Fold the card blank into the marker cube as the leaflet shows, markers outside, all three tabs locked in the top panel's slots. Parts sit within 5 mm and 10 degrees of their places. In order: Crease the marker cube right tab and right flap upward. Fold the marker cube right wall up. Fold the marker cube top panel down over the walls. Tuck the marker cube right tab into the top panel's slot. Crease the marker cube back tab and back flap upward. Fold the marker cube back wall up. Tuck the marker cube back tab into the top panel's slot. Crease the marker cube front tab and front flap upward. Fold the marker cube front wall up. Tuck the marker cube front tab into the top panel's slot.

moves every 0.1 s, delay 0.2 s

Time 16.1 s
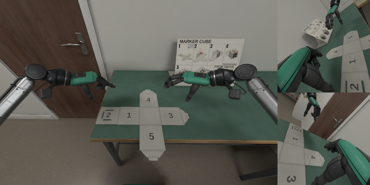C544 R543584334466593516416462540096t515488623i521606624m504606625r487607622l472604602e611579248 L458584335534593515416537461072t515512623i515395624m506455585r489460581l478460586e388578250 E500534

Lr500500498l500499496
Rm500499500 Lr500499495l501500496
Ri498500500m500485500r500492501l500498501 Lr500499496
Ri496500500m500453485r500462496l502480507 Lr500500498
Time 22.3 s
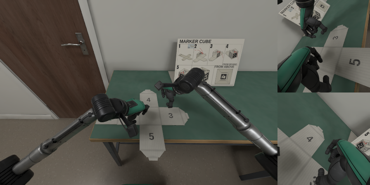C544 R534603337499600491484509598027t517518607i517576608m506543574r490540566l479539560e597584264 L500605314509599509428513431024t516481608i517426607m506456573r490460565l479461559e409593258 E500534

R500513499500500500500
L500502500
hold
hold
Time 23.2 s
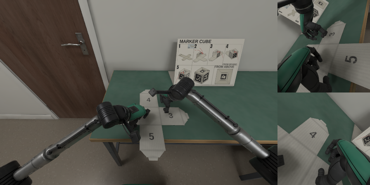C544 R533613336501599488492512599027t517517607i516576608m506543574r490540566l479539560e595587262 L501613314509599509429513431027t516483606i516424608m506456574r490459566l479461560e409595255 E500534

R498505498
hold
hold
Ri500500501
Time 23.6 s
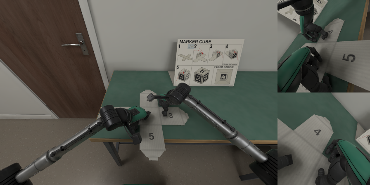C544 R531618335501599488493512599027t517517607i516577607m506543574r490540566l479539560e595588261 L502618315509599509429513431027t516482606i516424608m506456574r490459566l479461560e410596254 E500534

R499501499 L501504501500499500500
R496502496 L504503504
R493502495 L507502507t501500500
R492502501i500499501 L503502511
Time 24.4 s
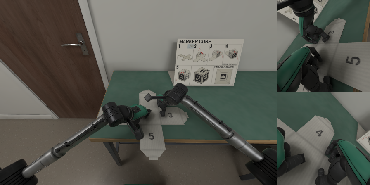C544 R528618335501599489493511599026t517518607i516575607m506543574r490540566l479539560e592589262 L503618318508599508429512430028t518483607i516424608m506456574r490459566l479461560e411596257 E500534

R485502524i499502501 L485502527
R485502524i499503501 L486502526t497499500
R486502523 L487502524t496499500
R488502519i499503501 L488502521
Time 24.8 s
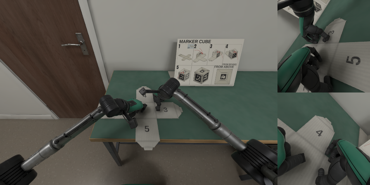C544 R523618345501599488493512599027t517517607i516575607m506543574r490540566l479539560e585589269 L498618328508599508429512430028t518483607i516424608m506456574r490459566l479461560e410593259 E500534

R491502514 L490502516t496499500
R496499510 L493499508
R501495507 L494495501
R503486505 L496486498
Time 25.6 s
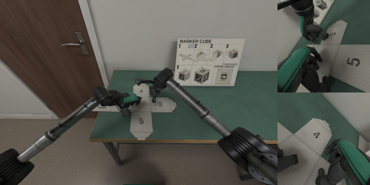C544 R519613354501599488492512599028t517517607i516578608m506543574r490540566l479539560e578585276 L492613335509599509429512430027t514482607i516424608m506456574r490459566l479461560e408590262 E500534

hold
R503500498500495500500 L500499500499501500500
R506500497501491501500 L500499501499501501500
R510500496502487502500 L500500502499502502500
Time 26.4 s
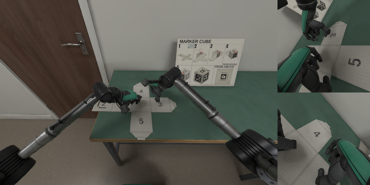C544 R523612353501600490474509596027t517517607i516576607m506543574r490540566l479539560e584585273 L492612336507600507428510432027t516482607i516424608m506456574r490459566l479461560e408589264 E500534

R514501496502482502500 L500501503499502502500
R513501495502482503500 L500500503498503502500
R513501495502482503500 L500500503498503502500
R513501495502482503500 L499500503498502502500
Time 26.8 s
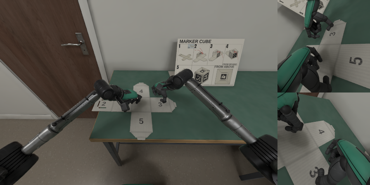C544 R528612351500600493452506587027t517517607i516576607m506543574r490540566l479539560e591584269 L491612337504600505426506434027t516482607i516424608m506456574r490459566l479461560e410588266 E500534

R514500496502482503500 L499501503499502502500
R514501495502481503500 L499501503499502502500
R513501495502481503500 L500501503498502502500
R513501495502482502500 L500500503498502502500
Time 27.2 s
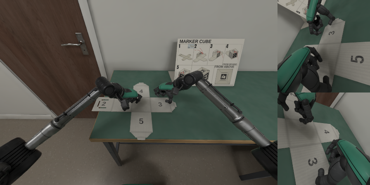C544 R534613349497600497427500569027t517517607i516576607m506543574r490540566l479539560e597582266 L491612338501600502423502437027t516482607i516424608m506456574r490459566l479461560e411587269 E500534

R513501496502482502500 L500500503498503502500
R513500496502482503500 L499500503499503502500
R513500495502482503500 L499501503499502502500
R513501495502481502500 L500500503498502502500
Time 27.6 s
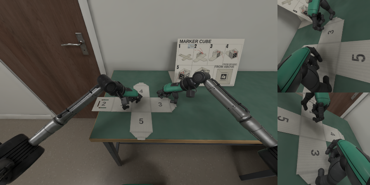C544 R539613347494600499412495546027t517517607i516576607m506543574r490540566l479539560e599581265 L491613339498600499421498439027t516482607i516424608m506456574r490459566l479461560e413585271 E500534

R513501495502482502500 L500500503498502502500
R512501496501483502500 L500500503499502502500
R511501496501485502500 L500501502499502502500
R508500497501488501500 L500500501
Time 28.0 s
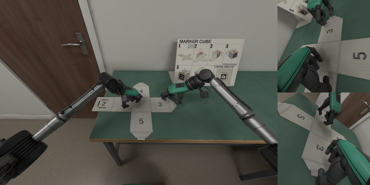C544 R545614346490599500403490521027t517517607i516576607m506543574r490540566l479539560e599580266 L490613341495600497419494442027t516482607i516424608m506456574r490459566l479461560e414584273 E500534

R505500498501492501500 L499500501499501501500
R502500499500496500500
L500500500
R501500500500500500500
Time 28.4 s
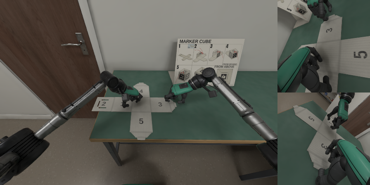C544 R548614344487599500401487503027t517517607i516576607m506543574r490540566l479539560e598579267 L490613341493600495418492444027t516482607i516424608m506456574r490459566l479461560e415584275 E500534

hold
hold
R501507498500500498500 L500503500
R501513497500500497500 L500506500
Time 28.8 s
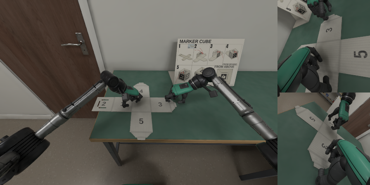C544 R549614344487599500401487502027t517517607i516576607m506543574r490540566l479539560e598579268 L490613341493600495417491444027t516482607i516424608m506456574r490459566l479461560e415583275 E500534

R501513497500500497500e503500498 L500505500
R501508498
R501504499
hold
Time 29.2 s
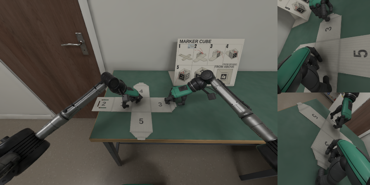C544 R549618344490600500401490502027t517517607i516576607m506543574r490540566l479539560e599579267 L490615342493600495417491444027t516482607i516424608m506456574r490459566l479461560e416584274 E500534

Rt500499500 L500500500
hold
hold
R497501499 L497500500
R493500499 L494501500
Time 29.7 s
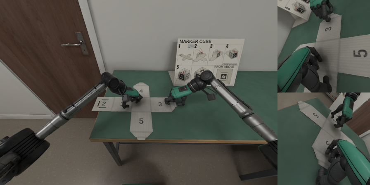C544 R549618343491600500400491502027t516518606i516576607m506543574r490540566l479539560e599579267 L490615342493600495417491444027t516482607i516424608m506456574r490459566l479461560e416584274 E500534

R491500500t500499500
R490500500 L498501500
L500502500
L500505500
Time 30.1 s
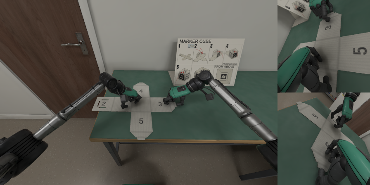C544 R547618343491600500400491502028t516517607i516576607m506543574r490540566l479539560e599579267 L489615341493600495417491444027t516482607i516424608m506456574r490459566l479461560e414584274 E500534

L500510500
L500513500
Rt501500500 L500510499
Li499498502
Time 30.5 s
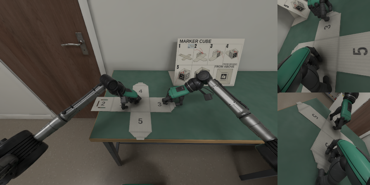C544 R546618343491600500400491502028t516517607i516576607m506543574r490540566l479539560e598580267 L489618342493600496417492444026t516482607i517425607m506456574r490459566l479461560e414585273 E500534

Rt501501500 Li499497503
hold
R499501500500500499500 Li499496504
R496501500500500496500
R492501501500500493500 Li499495504
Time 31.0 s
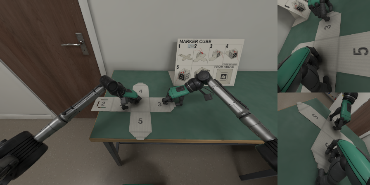C544 R546618343491600500400491502028t516517607i516576607m506543574r490540566l479539560e598580268 L489618342494600497417493444026t516482607i517426605m506456574r490459566l479461560e414585273 E500534

R492500501500500492500t500501499
R492499500499500493500 Li499494505
R493498500499500493500t499503499i500498500r500500499l500500499 L499508498i498493505
R493498500500499492500t500507499i501494499m500500497r500500497l500500498
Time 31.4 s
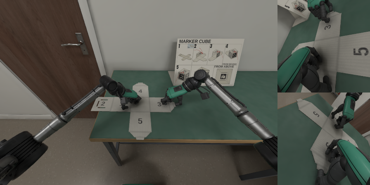C544 R545618344500600500400500502029t517515608i516576607m506543574r490540566l479539560e597579269 L489618342494600497418493444026t516482607i517426606m506456574r490459566l479461560e414585273 E500534

R493498500500499493500t500511498i501492498l501500497 Li498492505
R493497500500500494500t500510498i501494499m500500497r500500497 Li498491505
R492498500500500495500t499504497i499506502m500500502r500500502l500500502
R492498501t500505496r500500502l500500502 Li498490505
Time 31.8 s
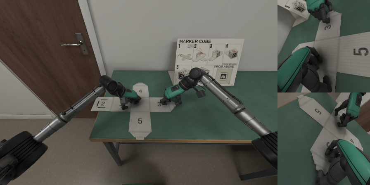C544 R545618344511599500401511502028t517514609i517570606m506543572r490540564l479539558e596577271 L489618342494600497418493444026t516482607i517426606m506456574r490459566l479461560e414585273 E500534

hold
Rt499505497r500500501l500500501 Li498490505
R502499501 Li498490505
R506498501 Li498490505
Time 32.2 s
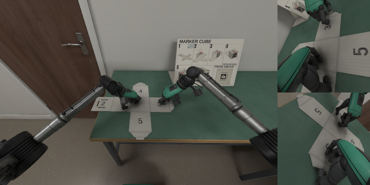C544 R543617344515599500401515502027t516518606i516576608m506543574r490540565l479539559e595577273 L489618342494600497417493444026t516482607i516425607m506456574r490459566l479461560e414585273 E500534

R511499501500500504500t500499499 Li498489505
R512503501500500509500
R509505501500500513500t500497501
R504506501500500513500 Li498489505
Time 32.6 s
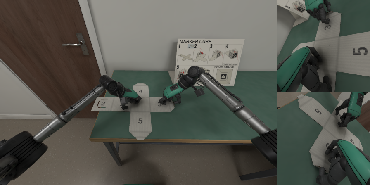C544 R545616343513599500401513502024t516520605i516576608m506543574r490540566l479539560e597577272 L489618342494600497417494444026t516482607i516424607m506456574r490459566l479461560e414585273 E500534

R501504501500500508500
R500502501 Li498488505
hold
hold
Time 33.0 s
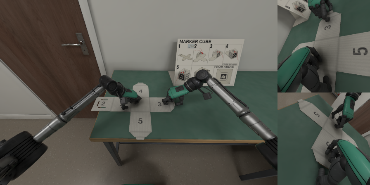C544 R547618343497600500400497502027t516518606i516576608m506543574r490540566l479539560e598579268 L489618342494600497417494444026t516482607i516424607m506456574r490459566l479461560e414585273 E500534

Li498488505
hold
R500501502 Li498487505
R500502502
L500510500
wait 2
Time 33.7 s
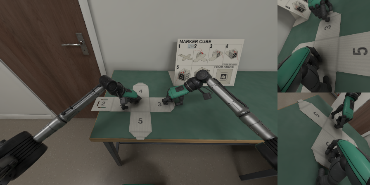C544 R547618344497600500400497502027t516518606i516576608m506543574r490540566l479539560e598579269 L489618342494600497417494444027t516482607i516424607m506456574r490459566l479461560e414585273 E500534

R500501501499500498500 Li498486505
R498500501499500496500i500501500
R496500501
R496501502500500498500
R497501502 Li497486505
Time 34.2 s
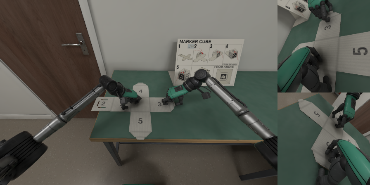C544 R546618343500600500400500502027t516518606i516576608m506543574r490540566l479539560e598579269 L489618342494600497417494444027t516482607i516424607m506456574r490459566l479461560e414585273 E500534

R498500502500500498500
R498500501500500497500
R497500501500500496500 Li497485505
R497500502500500496500
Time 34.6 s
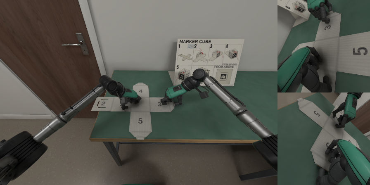C544 R545618344503600500400503502028t516517606i516577608m506543574r490540566l479539560e597578270 L489618342494600497417494444027t516482607i516424607m506456574r490459566l479461560e414585273 E500534

R496500502500500495500
R496500502500500496500
R495500501
R494501501499500501500t501500500
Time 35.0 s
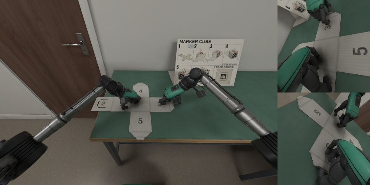C544 R544618344509600500400509502028t516517606i516577608m506543574r490540566l479539560e596578271 L489618342494600497417494444027t516482607i516424607m506456574r490459566l479461560e414585273 E500534

R494501501499500503500
R494502502500500506500
R495503502500500509500 Li497484504
R496502501500500512500
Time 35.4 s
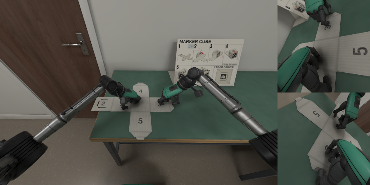C544 R542617344508600500400508502028t517517607i516577608m506543574r490540566l479539560e595578272 L489618342494600497417494444027t516482607i516424607m506456574r490459566l479461560e414585273 E500534

R498501501500500513500t499500500
R500502502500500509500t499500500
hold
hold
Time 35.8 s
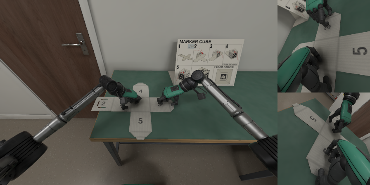C544 R539617344491600500400491502028t517517606i516577608m506543574r490540566l479539560e595581270 L489618342495600497417494444027t516482607i516423607m506456574r490459566l479461560e414585273 E500534

hold
R502501501500500497500
R504500501499500494500
R507498502499500494500
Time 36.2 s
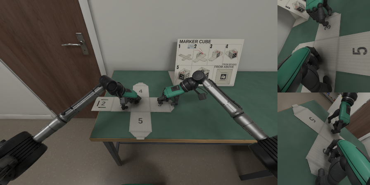C544 R539617344490599500401490502028t516517606i516577608m506543574r490540566l479539560e595581270 L489618342495600497417494444027t516482607i516423607m506456574r490459566l479461560e414585273 E500534

R508498502500500495500
R509499501500500498500
R508501501500500501500
R506505502500500503500
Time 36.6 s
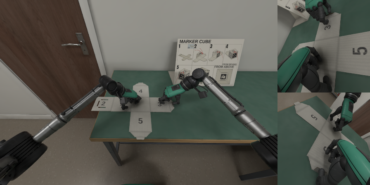C544 R542616344497600500400497502028t516517606i516577608m506543574r490540566l479539560e596579270 L489618342495600497417494444027t516482607i516423607m506456574r490459566l479461560e414585273 E500534

R503508502500500504500
R499506502499500504500
R496503501499500503500
R496498502
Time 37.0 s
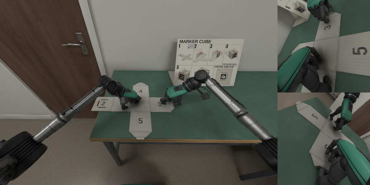C544 R544618344493600501400493502028t516517606i516577608m506543574r490540566l479539560e597580269 L489618342495600497417494444027t516482607i516423607m506456574r490459566l479461560e414585273 E500534

R497494501
R496488501
R495484501500500498500t500502499
R493480502500500497500
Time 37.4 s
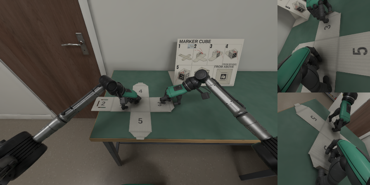C544 R543616344492600500400492502029t516516607i516577608m506543574r490540566l479539560e597580269 L489618342494600497417494444027t516482607i516423607m506456574r490459566l479461560e414585273 E500534

R491477502500500496500e500489509
R487475501499500495500t500503499 Li498486505
R484475501499500495500t500503498
R481477501t500503498
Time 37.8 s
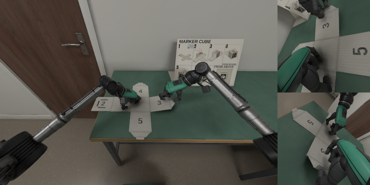C544 R541607344497600501400497502029t516516607i516577608m506543574r490540566l479539560e597577271 L489618342494600497417494444027t516482607i516423607m506456574r490459566l479461560e414585273 E500534

R480478502500499498500t500504498
R481481502
R484485502t500501499
R496489501499500503500
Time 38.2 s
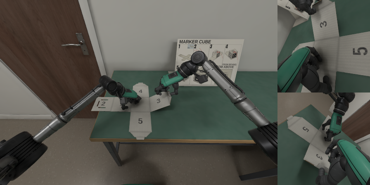C544 R534597344502600500400502502026t517519606i516577608m506543574r490540566l479539560e594573276 L489618342495600497417494444027t516482607i516423607m506456574r490459566l479461560e414585273 E500534

R510494501499500506500t500499500
R523507501500500508500
R529520501500500509500t500498501
R527533501500500510500 Li497486504
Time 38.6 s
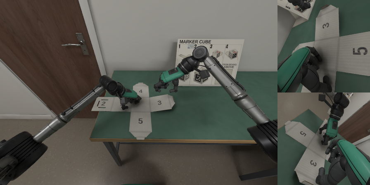C544 R534593344496600500400496501026t516519606i516577608m506543574r490540566l479539560e594572278 L489618342495600497417494444027t516482607i516423607m506456574r490459566l479461560e414585273 E500534

R522541502500500509500
R513539502500500507500
R506530501500500505500
R501517501
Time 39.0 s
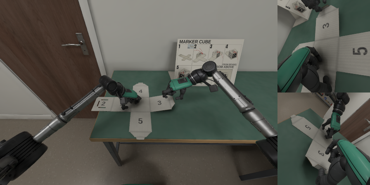C544 R544607344483599500402483501027t516518606i516577608m506543574r490540566l479539560e598578270 L489618342495600497417494444027t516482607i516423607m506456574r490459566l479461560e414585273 E500534

R501507502
hold
hold
R500501501
